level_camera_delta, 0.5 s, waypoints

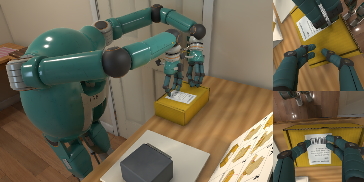R 111 531 882, 0 100 0, 63 0 78, 38, tips 0 -28 145, 12 27 147, -12 27 146. L 210 530 921, -16 85 -50, -34 43 84, 15, tips 0 16 145, 12 -15 147, -12 -16 146. Base. Camera 1503, -5 51 86, 100 9 0

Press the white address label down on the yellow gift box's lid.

R501507501500500500501t500500500i500500500m500500500 L499506501501500500510t500510502i500500500m500500500 B500500500
